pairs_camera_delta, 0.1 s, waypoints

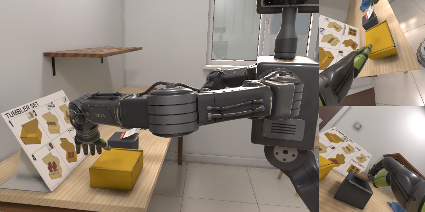R -81 88 1248, -82 52 25, -56 -82 -12, 0, tips 15 42 123, 24 52 125, 6 55 124, -10 41 59, -21 41 53. L -194 189 871, 2 99 11, 18 11 -98, 30, tips 56 -104 74, 27 -144 97, 4 -153 102, -18 -145 98, -40 -123 85. Base. Camera 507, 1 -97 -24

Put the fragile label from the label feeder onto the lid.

R: position x=-5 y=-40 z=-37 rotation rx=-0.1 ry=+0.0 rz=-0.2 thumb thumb_x=+1 thumb_y=+10 thumb_z=-4 index index_x=-2 index_y=-7 index_z=-3 middle middle_x=+0 middle_y=-2 middle_z=-1 ring ring_x=+1 ring_y=+0 ring_z=-2 little little_x=+0 little_y=+0 little_z=-1 | L: position x=+0 y=+0 z=+0 rotation rx=+0.2 ry=-0.3 rz=-0.1 grip=-1 thumb thumb_x=+0 thumb_y=+0 thumb_z=+0 index index_x=+0 index_y=+1 index_z=+0 middle middle_x=+0 middle_y=+0 middle_z=+0 ring ring_x=+0 ring_y=+0 ring_z=+0 little little_x=+0 little_y=+1 little_z=+1 | base forward=+0 left=+1 turn_left=+0.0
